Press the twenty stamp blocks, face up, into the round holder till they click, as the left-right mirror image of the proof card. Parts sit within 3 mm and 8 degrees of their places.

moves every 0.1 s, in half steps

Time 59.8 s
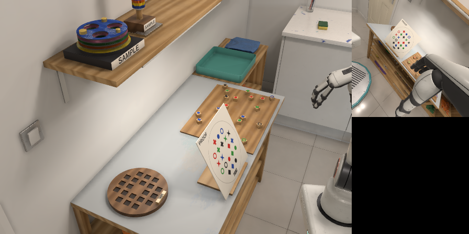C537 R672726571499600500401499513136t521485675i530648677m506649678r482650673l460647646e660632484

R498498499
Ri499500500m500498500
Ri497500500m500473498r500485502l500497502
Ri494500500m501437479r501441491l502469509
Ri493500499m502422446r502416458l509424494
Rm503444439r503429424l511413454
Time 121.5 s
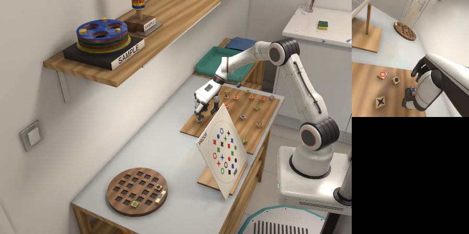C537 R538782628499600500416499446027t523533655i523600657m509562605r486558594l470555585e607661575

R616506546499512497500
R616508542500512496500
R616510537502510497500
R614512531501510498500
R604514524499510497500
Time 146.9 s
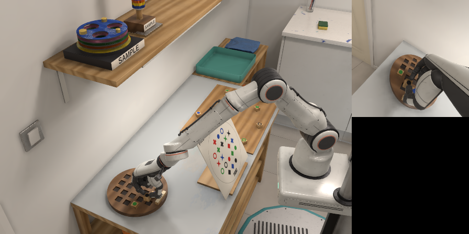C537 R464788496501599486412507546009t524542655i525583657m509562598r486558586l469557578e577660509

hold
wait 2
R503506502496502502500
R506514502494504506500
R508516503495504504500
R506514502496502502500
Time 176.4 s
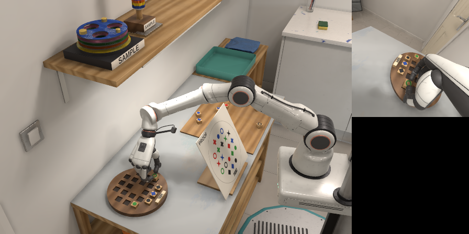C537 R468792526519598499451508413009t523541655i525582658m509562597r486558586l470557578e560684538

R498508499
R498508499501500503500
R504506498497500512500
R510504499494500520500t502506499
R509502501496500517500
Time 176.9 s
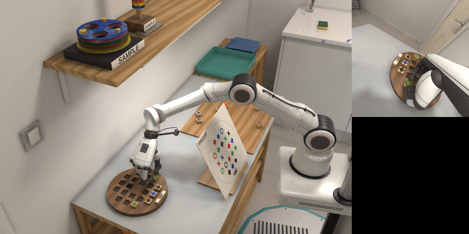C537 R468794526511599497451503413010t523540655i526581657m509562597r486558586l470557578e562681538

hold
R502498501
hold
hold
Rt500503499i500498499
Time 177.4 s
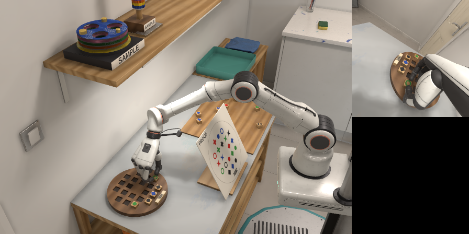C537 R468795526508600496451501413009t524541656i526581657m509562597r486558586l470557578e563680539

R503496499t500499500i500499500
Ri500501500
Rt500498500i500502500
R502496501t500497500i499505500m500500501r500500501l500500501
R502492501t500494499i499512499m500500503r500500503l500500502
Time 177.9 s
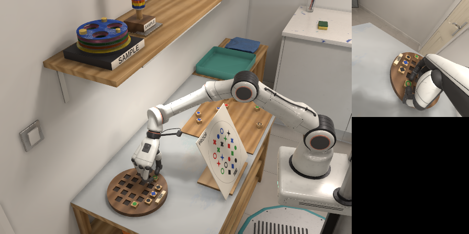C537 R468794526508600496451501413012t524539656i525584658m509562597r486558586l469557578e563679539

R499488497t499490502i498516499r500499506
R498486492501500503500i499513499m499501505r500498504l500500502
R496490481503498507500t499497500i499507500m499500505r500500503l500500502
R493494474505496510500t500502498m500500505r500500502l500500502
R491500473505496510500r500501502l501500502
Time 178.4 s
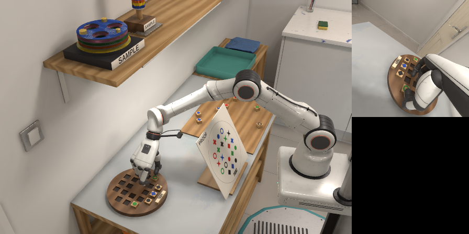C537 R466792522503600499452500412028t523532656i523600657m509562605r486557593l469557582e564677536

R492506478503496509500l501500502
R498514489t500501499
R502520497l500499502
R506526499
R508534498
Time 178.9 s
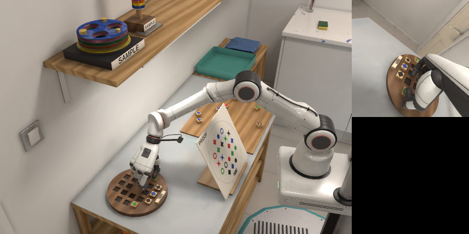C537 R465795520500600501453501412026t523533652i523600657m509562605r486557593l469556584e563677535

R510542499
R511548498t501499504l501500500
R510548495
Rt501497508
Rt501496509
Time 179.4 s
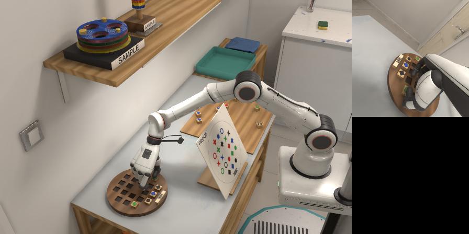C537 R466796521500600503453503412025t523535649i523600657m509562605r486557593l470556584e563677534

Rt501496510
R508540495t501496511
R503512495t502496511
R500484500t502495510
R504474524
